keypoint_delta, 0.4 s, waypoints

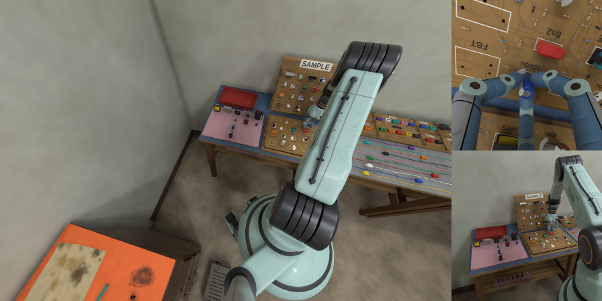R 481 698 561, -1 100 -1, -88 0 47, 13, tips 0 -14 145, 12 7 146, -14 7 145. Base. Head -32 61. Camera 728, 0 87 48, 100 0 0

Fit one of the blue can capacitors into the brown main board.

R500499500506499497494499503t500495500i504502500m497502500 E500499
